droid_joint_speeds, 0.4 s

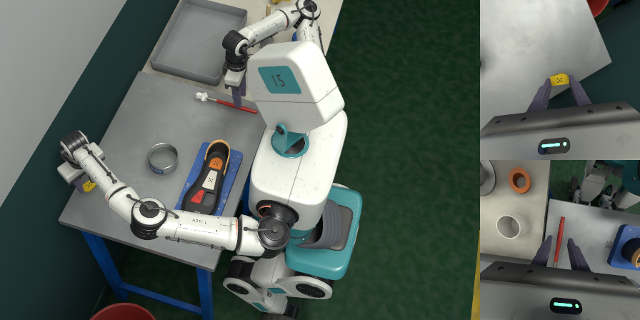R joints 105 72 -85 132 -69 103 -118, 295 -280 59, -8 0 -100, -2 100 0, 40. L joints 101 17 -101 49 102 -84 4, 644 162 25, 11 -5 -99, 45 89 0, 46. Torso joints 218. Base. Camera -22 813 1530, 14 -50 -85, -95 -31 3

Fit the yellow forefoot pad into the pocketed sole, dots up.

[0.00, 0.00, 0.00, 0.00, 0.00, 0.00, 0.00, 0.69, 0.31, 0.40, -0.12, 1.08, 0.07, 0.04, 0.88, 0.74, 0.000, 0.000, 0.000, 0.000]
